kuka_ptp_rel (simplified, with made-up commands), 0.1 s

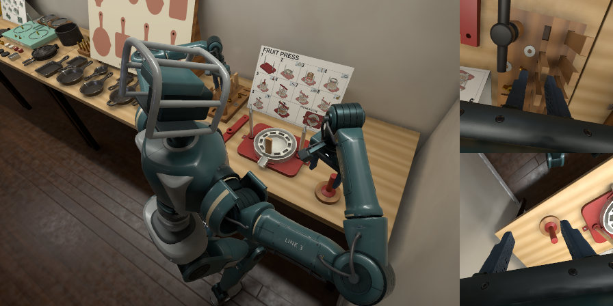R joints 154 70 -114 122 -52 110 -126, 288 -299 294, 1 1 -100, 0 100 1, 69. L joints 124 74 -119 104 -81 92 -136, 413 405 134, 0 1 -100, -29 96 1, 26. Torso joints 305. Base. Camera -122 -503 896, 33 55 -77, 80 -59 -8

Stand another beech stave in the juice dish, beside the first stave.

R: PTP_REL {A1 -0.04, A2 0.01, A3 -0.02, A4 -0.04, A5 -0.05, A6 -0.01, A7 -0.06}
L: PTP_REL {A1 -0.19, A2 0.01, A3 -0.07, A4 -0.25, A5 -0.09, A6 0.08, A7 0.03}
